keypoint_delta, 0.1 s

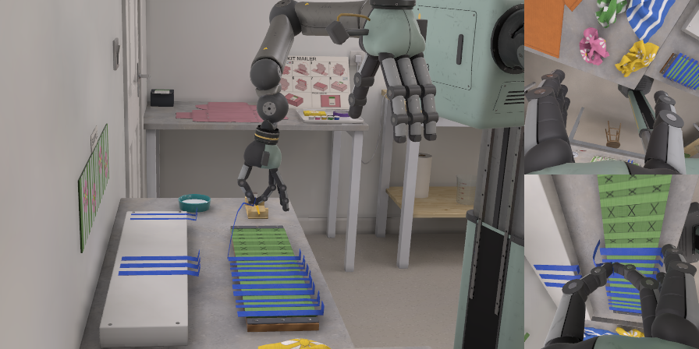R -3 553 1725, -16 99 -2, 98 16 10, 0, tips 0 -6 144, 23 78 146, 0 7 146, -23 78 145. L 171 192 973, 0 100 0, -40 0 92, 126, tips 0 76 145, 23 -74 147, 0 -74 147, -23 -74 147. Base. Camera 720, 1 27 96, 100 -3 0

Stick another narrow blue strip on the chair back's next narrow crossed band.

R545521504510502502510500502t500509495i500500500m500483491r500500500 L501500500 B500500500
